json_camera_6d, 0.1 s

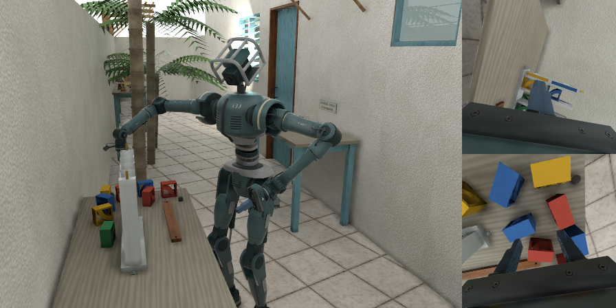R -602 93 2101, 1 96 28, -26 -26 93, 64. L 33 228 1533, -81 45 -37, -29 -86 -41, 0. Base. Camera 865, 0 -96 -27
{"right": {"position": [-0.602, 0.093, 2.101], "rotation": [-0.966, 0.081, -0.245, -0.257, -0.264, 0.930], "gripper": 0.064}, "left": {"position": [0.033, 0.228, 1.533], "rotation": [0.505, 0.227, -0.833, -0.294, -0.862, -0.413], "gripper": 0.000}, "base": [0.000, 0.000, 0.000]}

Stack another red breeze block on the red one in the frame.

{"right": {"position": [-0.615, 0.121, 2.147], "rotation": [-0.902, 0.124, -0.414, -0.433, -0.245, 0.868], "gripper": 0.064}, "left": {"position": [0.033, 0.228, 1.533], "rotation": [0.505, 0.227, -0.833, -0.294, -0.862, -0.413], "gripper": 0.000}, "base": [0.000, 0.000, 0.000]}
